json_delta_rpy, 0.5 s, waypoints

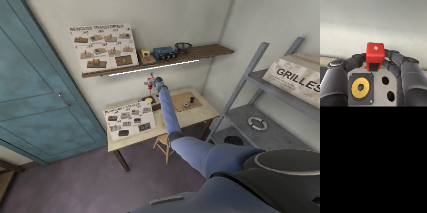R 1154 -285 1085, 85 7 -53, 9 -100 1, 35, tips 0 -27 175, 15 30 178, -15 30 178. Base. Head -20 44. Camera 137 -33 1753, 67 -24 -71, -34 -94 0

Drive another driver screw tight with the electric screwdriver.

{"arm": {"position": {"x": -9.9, "y": 75.5, "z": 9.5}, "rotation": {"roll": -0.9, "pitch": 0.0, "yaw": -3.6}, "grip": 0.13, "thumb": {"thumb_x": 0.0, "thumb_y": 32.2, "thumb_z": -14.0}, "index": {"index_x": 0.0, "index_y": -29.1, "index_z": -11.1}, "middle": {"middle_x": 0.0, "middle_y": -28.7, "middle_z": -10.4}}, "base": {"forward": -0.1, "left": 0.0, "turn_left": 0.0}}
